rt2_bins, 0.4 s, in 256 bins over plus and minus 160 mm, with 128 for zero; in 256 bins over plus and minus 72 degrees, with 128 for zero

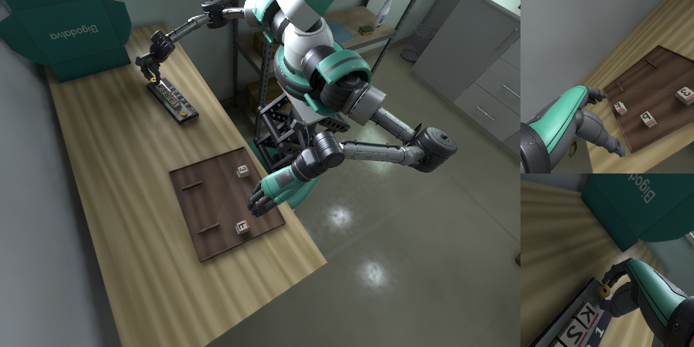R 577 -306 49, 1 1 -100, 53 -85 -1, 26, tips 13 27 124, 23 68 125, 6 68 125, -9 41 57, -22 41 52. L 383 416 176, 0 -1 -100, -100 1 0, 96, tips 15 12 123, 21 -106 124, 4 -106 125, -13 -107 122, -28 -104 102. Base. Camera 573 638 786, -27 -42 -86, -91 40 9

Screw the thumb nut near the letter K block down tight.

0 128 128 130 128 128 190 183 129 127 128 128 128 128 128 128 128 128 127 130 127 128 130 128 128 128 128 128 128 0 128 128 128 128 128 128 128 128 128 128 128 128 128 128 128 128 128 128
